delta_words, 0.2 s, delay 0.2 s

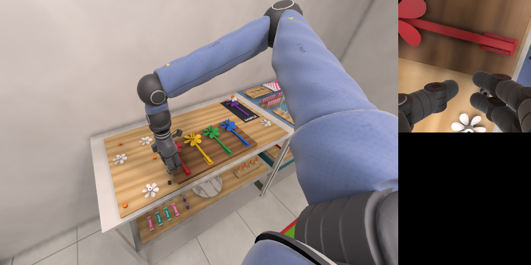R -132 579 444, 0 100 2, 65 1 -76, 15, tips 0 -19 176, 15 19 178, -15 18 178. Base. Head -28 41. Camera 659, 0 66 75, 100 0 0

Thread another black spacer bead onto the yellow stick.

R right 3 down 23 near 42 cw 20 open 4t500498501i500501501m500502501 B500500500
